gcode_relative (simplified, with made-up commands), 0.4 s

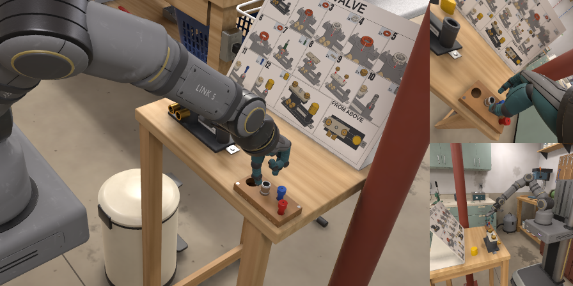R 479 -189 60, 0 0 -100, 100 -1 0, 17, tips 12 19 105, 13 60 105, 5 36 63. Base. Camera -52 -610 644, 54 57 -62, 77 -64 7

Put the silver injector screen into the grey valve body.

G91 G1 X-0.2 Y-0.1 Z-13.7 A0.0 B0.0 C0.0 S17.1
